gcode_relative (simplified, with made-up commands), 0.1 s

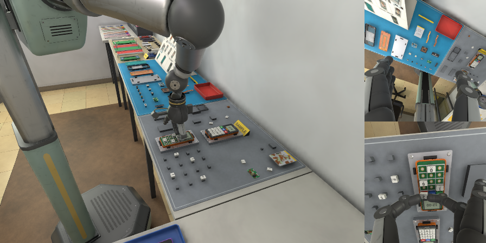R 304 -355 41, 1 0 -100, 34 94 0, 10, tips 0 -17 129, 23 99 133, 0 11 131, -23 95 135. L 596 52 429, 0 0 -100, 0 -100 0, 126, tips 0 76 145, 23 -74 147, 0 -74 147, -23 -74 147. Base. Camera -113 -866 557, 54 63 -56, 76 -65 0

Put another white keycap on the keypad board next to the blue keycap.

T1 G91 G1 X0.4 Y4.5 Z-1.8 A0.0 B0.0 C0.0 S6.0
